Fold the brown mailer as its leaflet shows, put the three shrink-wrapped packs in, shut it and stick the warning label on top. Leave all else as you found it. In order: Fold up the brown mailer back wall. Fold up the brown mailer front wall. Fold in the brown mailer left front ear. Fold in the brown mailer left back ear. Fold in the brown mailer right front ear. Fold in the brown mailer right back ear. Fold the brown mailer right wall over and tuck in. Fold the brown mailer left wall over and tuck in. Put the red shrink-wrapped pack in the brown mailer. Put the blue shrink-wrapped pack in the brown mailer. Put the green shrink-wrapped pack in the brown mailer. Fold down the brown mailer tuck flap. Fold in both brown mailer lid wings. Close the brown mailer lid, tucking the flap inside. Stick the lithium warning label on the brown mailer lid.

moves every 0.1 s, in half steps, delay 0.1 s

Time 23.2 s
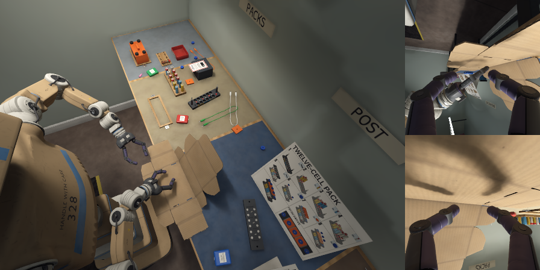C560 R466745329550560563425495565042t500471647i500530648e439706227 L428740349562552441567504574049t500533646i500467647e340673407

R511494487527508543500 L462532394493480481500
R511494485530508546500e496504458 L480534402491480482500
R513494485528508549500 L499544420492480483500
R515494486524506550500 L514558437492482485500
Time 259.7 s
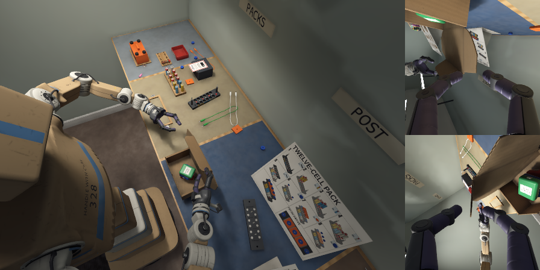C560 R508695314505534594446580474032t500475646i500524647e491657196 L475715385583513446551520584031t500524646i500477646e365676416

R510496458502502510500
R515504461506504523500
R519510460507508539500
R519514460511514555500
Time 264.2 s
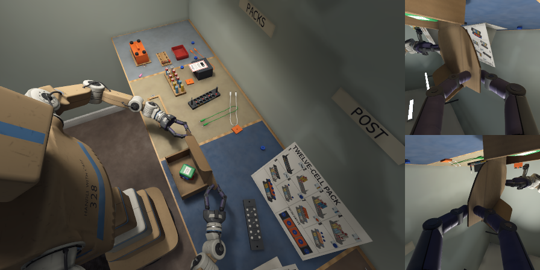C560 R521717308506508599401485507004t500489646i500509647e484678201 L488717375583509444554515583008t500516646i500491646e378683410

Rt500520489i500471482 Lt500498499i500501499
R498498499 Lt500492497i500508496
Ri500471482 Lt500485494i500518490
Lt500480490i500526484
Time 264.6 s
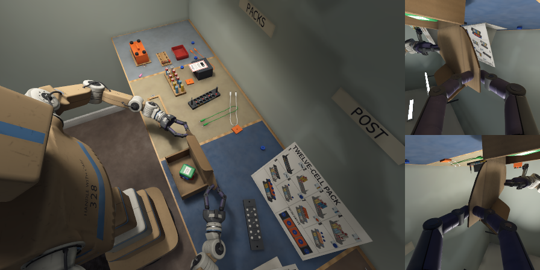C560 R521717308505508600401485506000t500491645i500507646e484678201 L488717375583509444554515583004t500515646i500494646e378683410

Li500525484
Lt500481491i500526484
R497498497498508499500 L495498497502492500500
R492496494498518499500 L494496493502482501500
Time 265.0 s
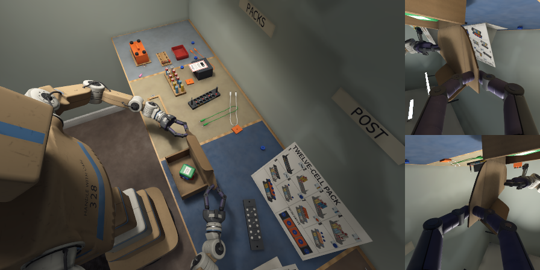C560 R521717308505508600401485506000t500491645i500507646e484678202 L488717375582509444554515583000t500511645i500496645e378683410

R487496491498526499500 L491496488505476503500
R485496489495532497500 L489496482507470502500
R481496490495534495500 L487496481506466501500
R480496493495536495500 L485496481506464501500
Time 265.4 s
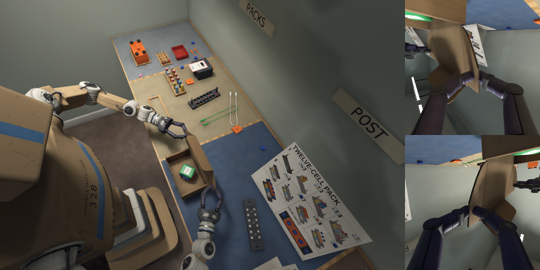C560 R519717307522511597404486523000t500491645i500507646e480679196 L487717373590512459540513591000t500511645i500496645e371685409

R478496493495538497500 L483496480505464503500
R472496496494538499500 L480496478505464503500e484532467
R468498495494534499500 L477498475503468505500e487532462
R466502496494528501500 L475500475501474506500
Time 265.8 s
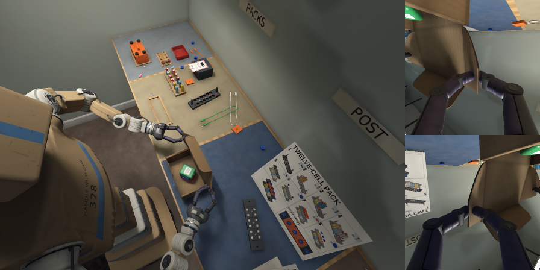C560 R515716306547514587413490548000t500491645i500507646e475684194 L484716370598515484515510598000t500511645i500496645e366692403

R466504496494526501500 L475502473501476506500
R465504500492524502500 L478504470503476505500
R466504506492526502500 L484502469503474505500
R466504512492530502500e453560563 L490502465504472507500
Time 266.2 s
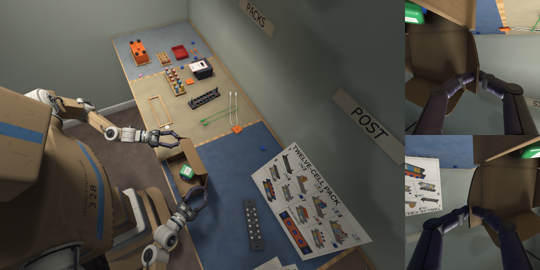C560 R508717305561518577423492564000t500491645i500506646e468692198 L479717364598519502496508600000t500511645i500497645e363699393

R467504516492528502500 L493502463504474507500
R466504523493524504500i500473484 L496504460502476508500
R469506526495520503500 L499504461501480506500
R473508523494516501500 L500506465503486503500
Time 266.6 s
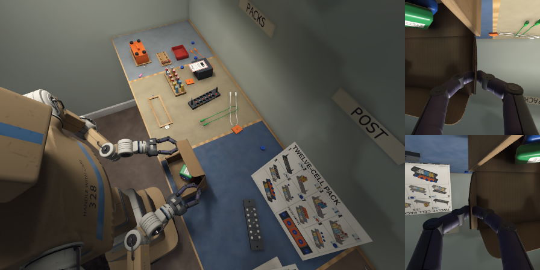C560 R502718308574523563437494577000t500492645i500505645e457703211 L478718358595524521477506597000t500511645i500497645e366708373

R477512514496510499500 L494512475502492501500
R479518505500504498500 L486518483
R481522498501502498500e467508498 L482522486501500498500
R485524496501500498500e467508492 L485524487
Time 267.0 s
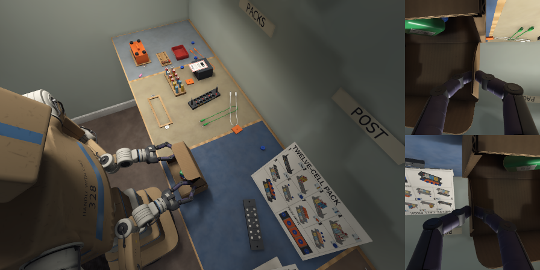C560 R497721310579525556443496582000t500492644i500505645e449708219 L476721353592526528470504595000t500510645i500497645e367711362

R485526496501500496500e480504493 L486526491501502496500
R486526495503500495500e489502497 L488526493503502495500
R489524497503500495500e491502496 L490524494503502495500
R491520498 L492520494
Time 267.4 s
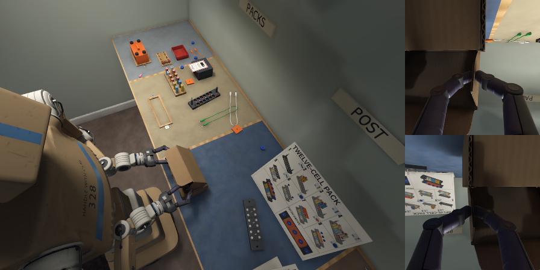C560 R494727309580522556443496582000t500492644i500505645e444709217 L473727351593523529470503595000t500510645i500497645e364710362

R494512499501498498500 L497512495
L499504496
hold
hold
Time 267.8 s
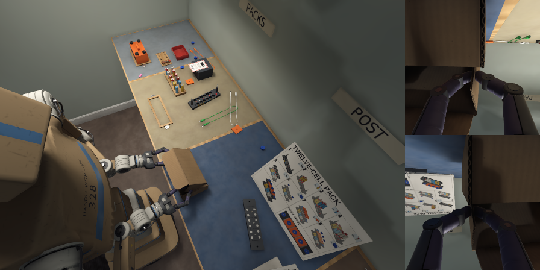C560 R493730308580520556443497582000t500492644i500506645e443709217 L472730351593521528470503595000t500510645i500497645e363710362

Lt500489495i500518490
Lt500497499i500504498
Lt500501500i500499500
Lt500503500i500496500
Lt500506500i500491500
Lt500521500i500476500
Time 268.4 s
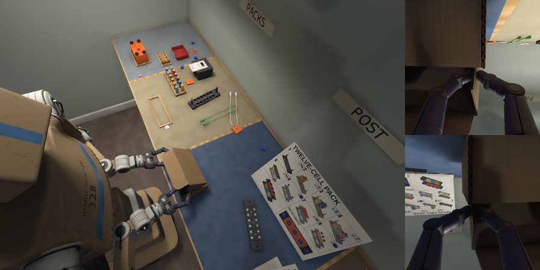C560 R493730308580520557443497582000t500492644i500505645e443709217 L472730351594522528471503596003t500514645i500494645e363710362

Lt500523500i500479501
Lt500516500
Lt500500501
Rt500517492i500472483 Lt500494500
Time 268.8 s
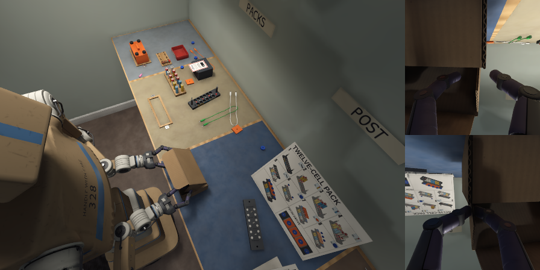C560 R493730308580520557443497582000t500492644i500505645e443709217 L472730351594522528471503596046t500536646i500473646e363710362

Lt500494500
hold
hold
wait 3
L491496498
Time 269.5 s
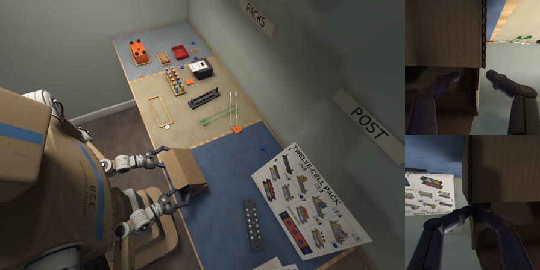C560 R493730308580520557443497582000t500492645i500506646e443709217 L472730351594521528471503596041t500529646i500472646e363710362

L472494494500502500500
L454494489498504500500
L444492489496506501500
L447490492497508503500
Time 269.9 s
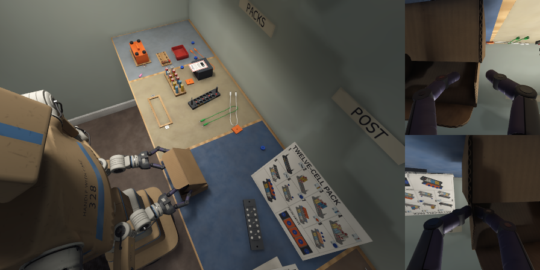C560 R493730308580520557443497582000t500492645i500506646e443709217 L466729349594522526473504596041t500529646i500472646e359710363

L460488506498514507500
L473484517499522513500e480474585
L480474529500538518500
L483468533504552524500
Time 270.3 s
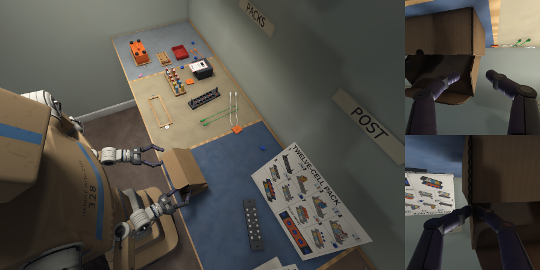C560 R493730308580520557443497582000t500492645i500506646e443709217 L459727350595528516482504598041t500529646i500472646e351706374

L487462530507558527500
L493458520509556529500
L500448510513556530500
L510442500515552527500
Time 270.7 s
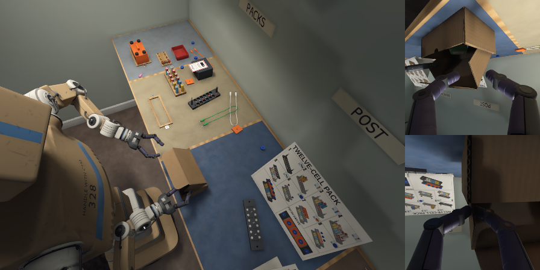C560 R493730308580520557443497582000t500492645i500505646e443709217 L456719355585548477526500596041t500529646i500472646e355684409

L523432492517550527500
L534428486519548526500
L542436479519548528500
L551450471516548531500
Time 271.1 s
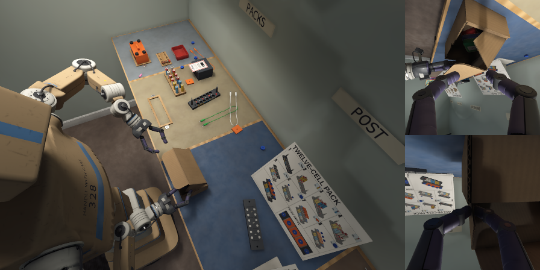C560 R493730308580520557443497582000t500492645i500505646e443709217 L461705352563565457559496581041t500529646i500472646e376663422

L560474459507548537500
L565498445500550543500
L562514440495546540500
L552522442495538532500e621456398
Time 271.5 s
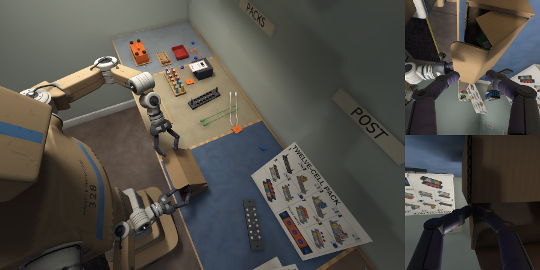C560 R493730308580520557443497582000t500492645i500505646e443709217 L473703343523579443583514554041t500529646i500472646e407652413

L531528458499522513500e568478432
L514530474504506493500e521504476
L501532487510500481500e491524504
L497526495512498474500e481526517
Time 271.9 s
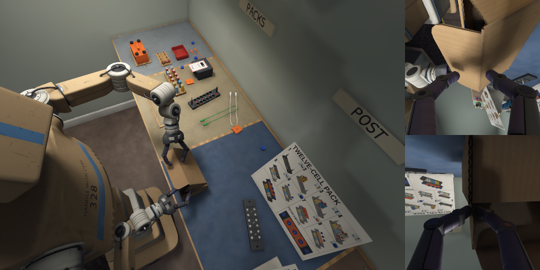C560 R493730308580520557443497582000t500492645i500506646e443709217 L479710335510580442589519542041t500529646i500472646e423647399

L497520497513498470500
L498514499513498470500
L498506499508498482500
Li500500501
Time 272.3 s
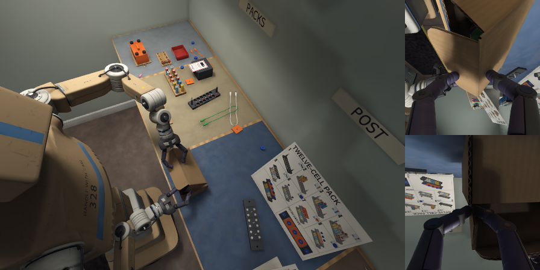C560 R493730308580520557443497582000t500492645i500506646e443709216 L479714334527582450590497543041t500529646i500471646e419652403

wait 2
Rt500509496i500485492
Rt500499500i500499500
Rt500498500i500502500
Rt500496500i500504500
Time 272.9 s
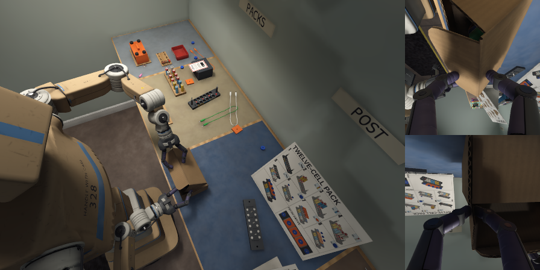C560 R493730308580520557443497582000t500491645i500506646e443709216 L479714334528582450590496543042t500529646i500471647e418653403

Rt500490500i500512500 Lt500500501
Rt500486500i500514500
Rt500492501i500510501
hold
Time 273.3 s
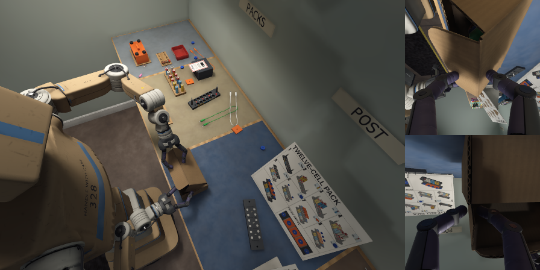C560 R493730308580520557443497582018t500481645i500516646e443709217 L479714334528582450590496543042t500530647i500471647e418653403

hold
Ri500501500 Li500500499
Lt500500499
hold
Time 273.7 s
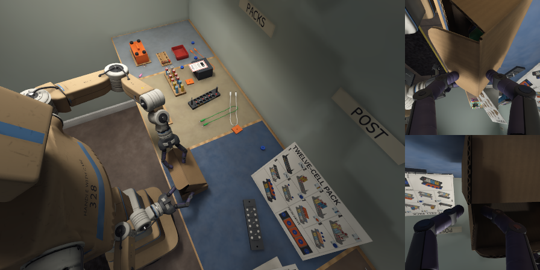C560 R493730308580520557443497582026t500478646i500521647e443709217 L479714334528582450590496544043t500530647i500470647e418653403

R490496494 Li500501500
R476496485501500498500
R463498474 Lt500499500i500502500
R457498467501498496500e466498469 Lt500494499i500508499
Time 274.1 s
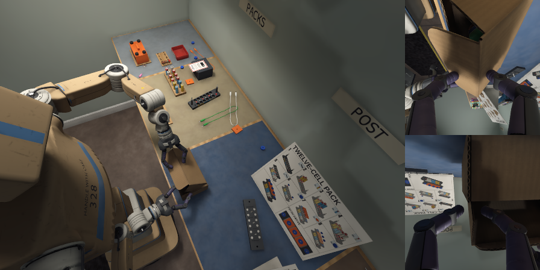C560 R491730307580520557443497582026t500478646i500521647e441709215 L479714334528582450590496544043t500530646i500470646e418653403

R461496456502494500500e474490445 L498502500503500495500
R470488437504486507500 L500510500507500486500t500494499i500508498
R486482425501476514500 L500520500511500479500t500494499i500507498
R501476428497466521500 L498528500512500474500i500507498
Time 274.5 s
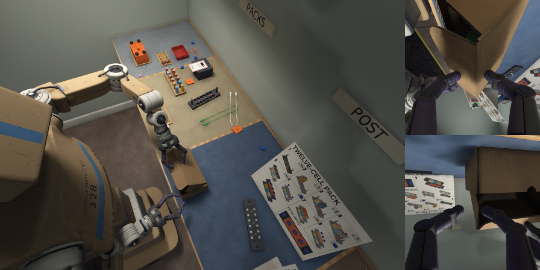C560 R482729295575521563437494577026t500478646i500521647e438706203 L480715334533581452590489543035t500526645i500474646e417654404

R508474449487464522500 L496534499512500474500t500498500i500506499
R505478478479468515500 L493536498512500472500t500501501i500504500
R504482499474470512500 L489536497513500470500i500502500
R504482507470468511500 L485532496515498468500t500502500
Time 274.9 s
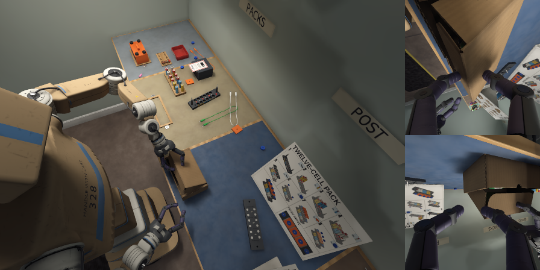C560 R483725287554538575421491561026t500478646i500521647e455689182 L479722334548578460586468541033t500524645i500474646e413660406

R504482507467466510500 L485526496510498475500t500501500i500501500
R506484507467464508500 L487516497504498491500i500500501
R508486506467466508500 L491508498496500509500
R507490504467468508500 L493504498489500523500
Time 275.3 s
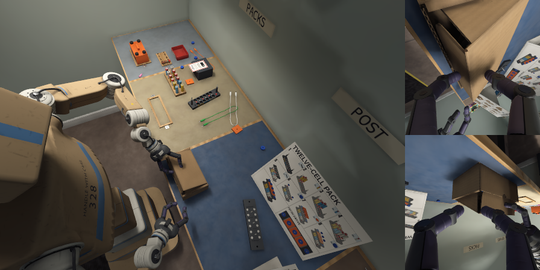C560 R484722288532559575409498540026t500478646i500521647e471673179 L477727333557574464581456539037t500528646i500473646e408668406

R509490504469470508500 L491504498486500528500
R507490504471474507500 L491508498487500530500t500499500
R505492505475478506500 L491510498487500530500t500502500i500497500
R503492505481482505500 L491510498485500530500t500502500
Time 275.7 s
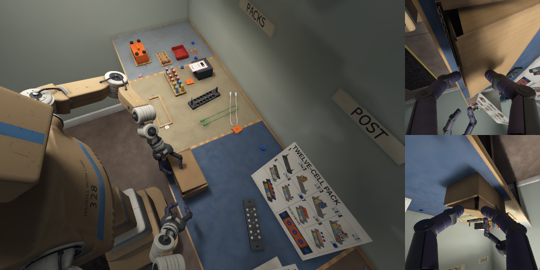C560 R485721289515574565402501522026t500478646i500521647e485662187 L476729332542580457588477543037t500528646i500474647e411665405

R501492504486488503500 L493512498486500528500
L496512499491500521500
L496510499494500516500
L496508501497500511500
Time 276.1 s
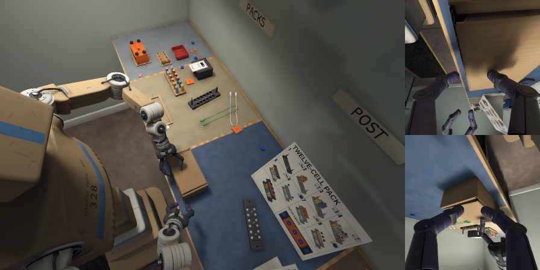C560 R486721289509580560401500515026t500478646i500521647e490658193 L475732332527582449590497544044t500532646i500471647e414664403

L496508501498500507500t500497500
hold
Lt500497500
hold
Lt500497500
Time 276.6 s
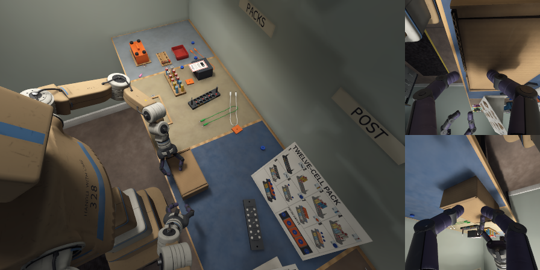C560 R486720289509580560401500515026t500478646i500521647e490658194 L474733332524582448590501544043t500531646i500471647e416664401

hold
Lt500496499
R497498503
L496500499
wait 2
L498484499
L498468500
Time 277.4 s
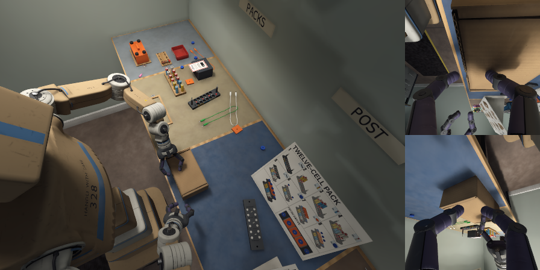C560 R486721289509580560401500515026t500478646i500521647e490658194 L474733332524582448590501544041t500529646i500471647e416664401

L498458500t500501501
L496458501t500502501
L489464513500494500500
L476474527500484498500t500501500
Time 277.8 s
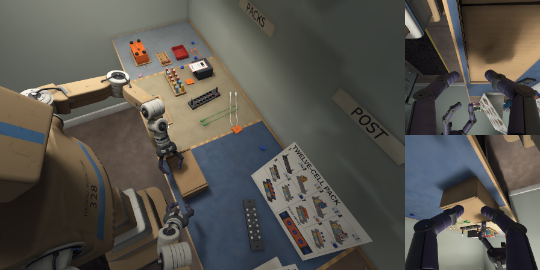C560 R486721289509580560401500515026t500478646i500521647e490658194 L474726332524582448590501544041t500528646i500471647e416661403

L455482550500468498500
L437482571497454497500e411498565
L429484581497448497500
L429488579498450499500
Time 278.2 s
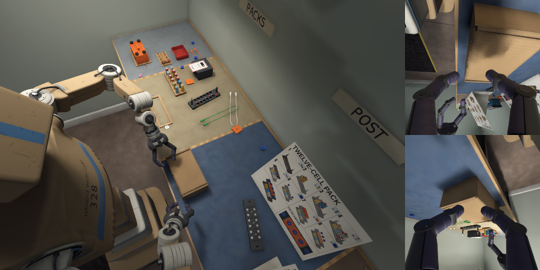C560 R486721289509580560401500514026t500478646i500521647e490658194 L466721342537581455577500563042t500529646i500471647e403660413

L440490566500456498500
L453492551500466498500
L476494527500482498500
L490496509
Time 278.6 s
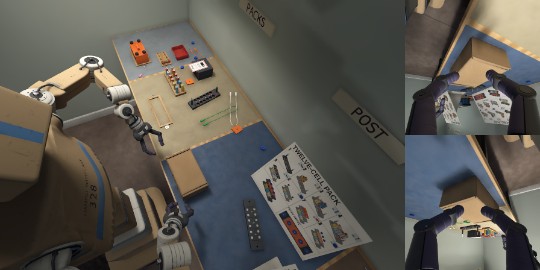C560 R485721290509580560401500515026t500478646i500521647e490658194 L453719357551580469553500585042t500529646i500471647e384658422

L498500500
hold
hold
hold
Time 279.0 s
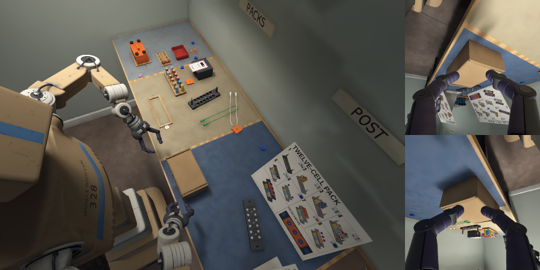C560 R486721290509580560401500515026t500478646i500521647e490658194 L452719359552580470551500586042t500529646i500471647e381658422

B500505497
B499515491
B497525485
L493498506 B497535479
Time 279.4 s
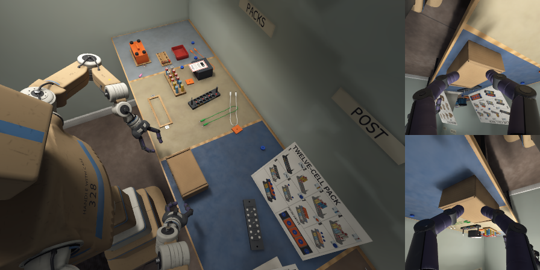C560 R484721291510579560401500516026t500478646i500521647e488658195 L452719360551580469552499585042t500529646i500471647e382658425

B497543474
B496550470
B495556467
B495562464
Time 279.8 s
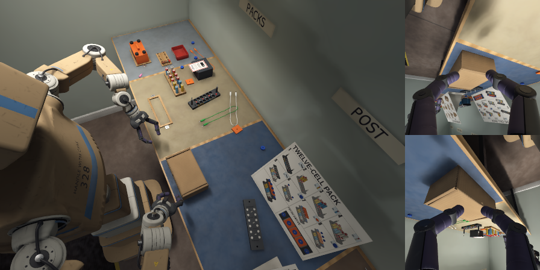C560 R474721301515580559403500524026t500478646i500521647e472658204 L448719373549580465559500581042t500529646i500471647e383658441

B496563462
B496564461
B495562463
B495561464
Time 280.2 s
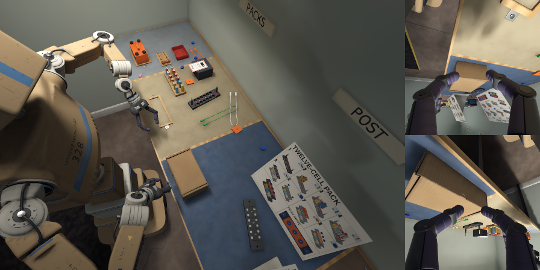C560 R462721316521580557406500535026t500478646i500521647e449658219 L444719391544580459568500573042t500529646i500471647e387658464

B496555468
B496548472
B497541476
B497532481
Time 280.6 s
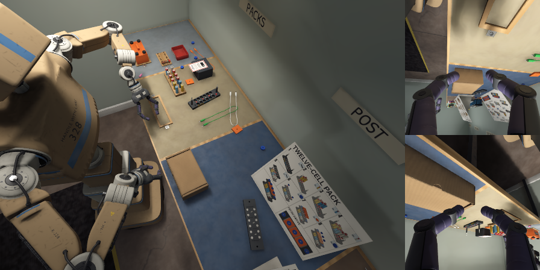C560 R453720330527580554410500544026t500478646i500521647e430658236 L442719406540580455575500567042t500529646i500471647e393658485

B498522487
B499511493
hold
hold
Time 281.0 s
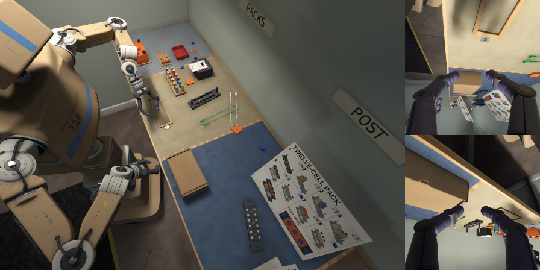C560 R450720335528580553412500547026t500478646i500521647e422658243 L442719411539580454577500564042t500529646i500471647e397658494

hold
hold
hold
hold
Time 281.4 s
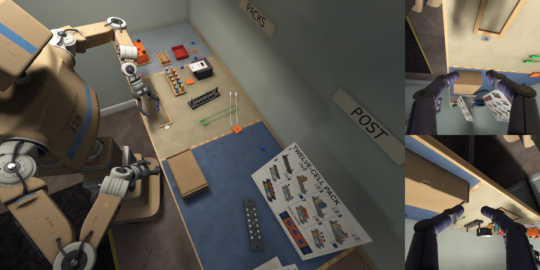C560 R450721334528580553412500547026t500478646i500521647e422658243 L442719410539580454577500564042t500529646i500471647e396658494

hold
Rt500501500i500498500 L498496500500498500500t500498500i500501500
Rt500505500i500495500 L505494511495490503500t500495500i500505500
Ri500495500 L512492524489480507500t500495500
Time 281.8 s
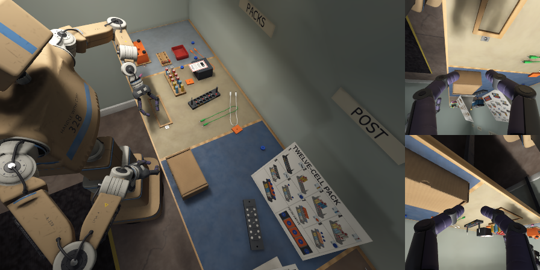C560 R450721334528580553412500547025t500479646i500520647e422658243 L442719411539580454576500565040t500528646i500471647e396658494

Rt500505500i500494500 L516490533484472510500t500495500i500505500
Rt500505500i500494500 L519490537481468513500t500495500i500505500
Rt500505500i500494500 L522488540479462513500t500499500i500502500
Rt500505500i500494500 L524486541477458516500t500494498i500508498
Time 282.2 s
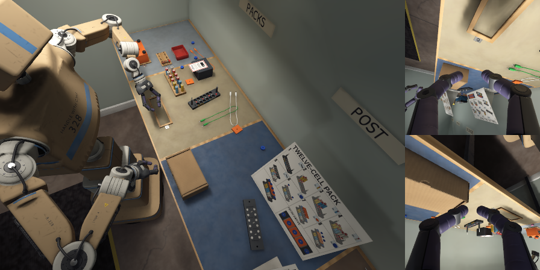C560 R450721334528580553412500547011t500486646i500513647e422658243 L446717418543578453559515579027t500522646i500478647e390656498

Rt500505500i500494500 L525486545475454516500t500499500i500501500
Rt500505500i500494500 L526486547475454516500t500493498i500509497
Rt500505500i500495500 L527486551475454516500t500501500i500500501
Rt500502499i500496498 L527486553473452517500t500502501i500498501
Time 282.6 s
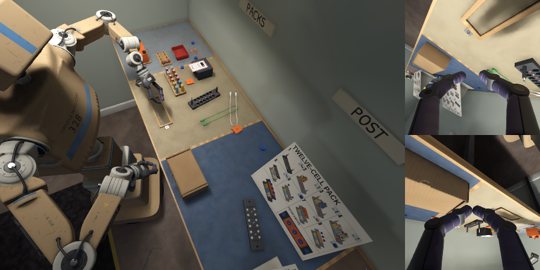C560 R450721334528580553412500547000t500492646i500507647e422658243 L452715428549575455527537589017t500517645i500484645e383654501

Rt500507497i500488495 L530488555473450517500
Rt500504498i500493497 L528490555473452515500
L528490557475454514500
L526490557476456512500
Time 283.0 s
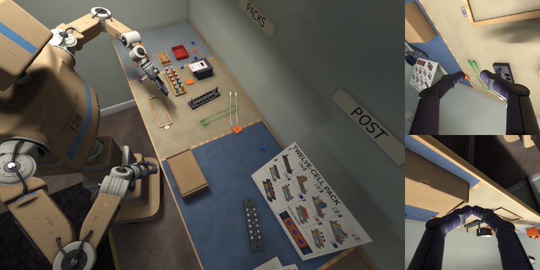C560 R450721334528580553412500547000t500493646i500505647e422658243 L459713441556572459489556582023t500520646i500480646e378652504

L524494558478458510500
L523498560480460509500
Rt500503499i500495498 L522500567477460506500
L522502575476458504500
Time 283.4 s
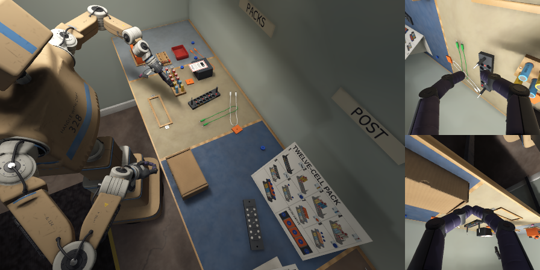C560 R450721334528580553412500547000t500493646i500505647e422658243 L464712452561571464464565567023t500520646i500480647e374650505

L523508585474454502500
L522512589471452499500
L520512592470450497500
Rt500503498 L519512594470448497500
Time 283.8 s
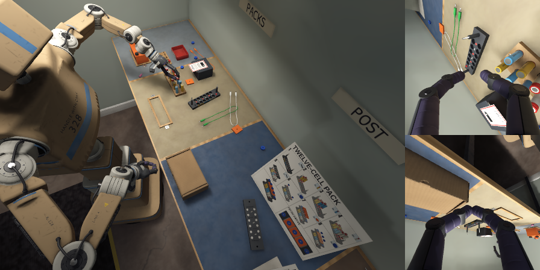C560 R450721334528580553412500547000t500493646i500505647e422658243 L470715473572564474444576532023t500520646i500480647e369649506

L520514592470450497500
L519514588470452497500
Ri500496498 L515512577474456496500
Rt500502499 L513510569479460497500e512508497
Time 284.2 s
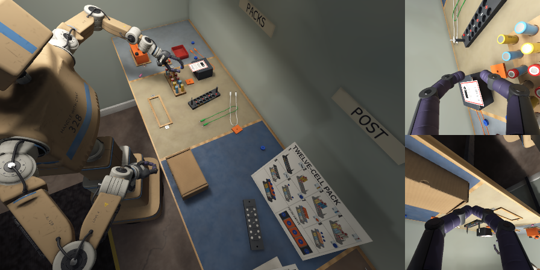C560 R450721335528580553412500547000t500492646i500505647e422658243 L475718494580558488441580492023t500520646i500480647e367651506

L509508555483468498500
L508504541487476497500
L503502522493486498500
hold
